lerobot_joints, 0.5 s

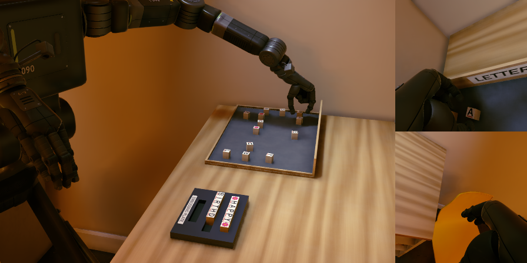R joints 81 68 -66 131 -116 86 -119, 412 -249 245, 0 0 -100, 100 0 0, 96, tips 15 -12 123, 21 106 124, 4 106 125, -13 107 122, -28 104 102. L joints 83 78 -107 64 71 -37 49, 447 703 55, 0 0 -100, -69 -72 1, 21, tips 14 -22 124, 15 -72 126, 7 -43 74, -10 -40 66, -21 -39 59. Torso joints 307. Base. Camera 1027 -663 619, -54 74 -41, 81 59 0
{"right_j1.pos": 80.8, "right_j2.pos": 67.7, "right_j3.pos": -65.7, "right_j4.pos": 131.3, "right_j5.pos": -116.3, "right_j6.pos": 85.7, "right_j7.pos": -119.2, "right_grip.pos": 100, "right_thumb_x.pos": 15.0, "right_thumb_y.pos": -12.0, "right_thumb_z.pos": 123.1, "right_index_x.pos": 21.1, "right_index_y.pos": 105.6, "right_index_z.pos": 124.2, "right_middle_x.pos": 4.0, "right_middle_y.pos": 106.3, "right_middle_z.pos": 125.3, "right_ring_x.pos": -12.5, "right_ring_y.pos": 106.7, "right_ring_z.pos": 121.6, "right_little_x.pos": -28.1, "right_little_y.pos": 104.4, "right_little_z.pos": 102.2, "left_j1.pos": 83.2, "left_j2.pos": 78.4, "left_j3.pos": -107.0, "left_j4.pos": 63.8, "left_j5.pos": 70.8, "left_j6.pos": -37.3, "left_j7.pos": 48.7, "left_grip.pos": 22, "left_thumb_x.pos": 14.5, "left_thumb_y.pos": -21.8, "left_thumb_z.pos": 124.3, "left_index_x.pos": 15.0, "left_index_y.pos": -72.3, "left_index_z.pos": 125.7, "left_middle_x.pos": 6.6, "left_middle_y.pos": -43.1, "left_middle_z.pos": 73.8, "left_ring_x.pos": -9.8, "left_ring_y.pos": -40.2, "left_ring_z.pos": 65.8, "left_little_x.pos": -21.5, "left_little_y.pos": -39.3, "left_little_z.pos": 59.1, "t1.pos": 307.2, "forward.pos": 0.0, "left.pos": 0.0, "turn_left.pos": 0.0}

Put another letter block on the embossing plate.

{"right_j1.pos": 80.8, "right_j2.pos": 67.7, "right_j3.pos": -65.7, "right_j4.pos": 131.3, "right_j5.pos": -116.3, "right_j6.pos": 85.7, "right_j7.pos": -119.2, "right_grip.pos": 100, "right_thumb_x.pos": 14.9, "right_thumb_y.pos": -12.0, "right_thumb_z.pos": 123.1, "right_index_x.pos": 21.1, "right_index_y.pos": 105.6, "right_index_z.pos": 124.3, "right_middle_x.pos": 3.9, "right_middle_y.pos": 106.3, "right_middle_z.pos": 125.3, "right_ring_x.pos": -12.6, "right_ring_y.pos": 106.7, "right_ring_z.pos": 121.6, "right_little_x.pos": -28.2, "right_little_y.pos": 104.3, "right_little_z.pos": 102.2, "left_j1.pos": 78.2, "left_j2.pos": 79.0, "left_j3.pos": -101.4, "left_j4.pos": 56.7, "left_j5.pos": 102.6, "left_j6.pos": -31.5, "left_j7.pos": -1.1, "left_grip.pos": 21, "left_thumb_x.pos": 14.6, "left_thumb_y.pos": -21.8, "left_thumb_z.pos": 124.3, "left_index_x.pos": 14.9, "left_index_y.pos": -72.0, "left_index_z.pos": 125.7, "left_middle_x.pos": 6.5, "left_middle_y.pos": -43.2, "left_middle_z.pos": 74.0, "left_ring_x.pos": -9.8, "left_ring_y.pos": -40.3, "left_ring_z.pos": 65.2, "left_little_x.pos": -21.3, "left_little_y.pos": -39.3, "left_little_z.pos": 59.2, "t1.pos": 307.2, "forward.pos": 0.1, "left.pos": -0.2, "turn_left.pos": 0.0}
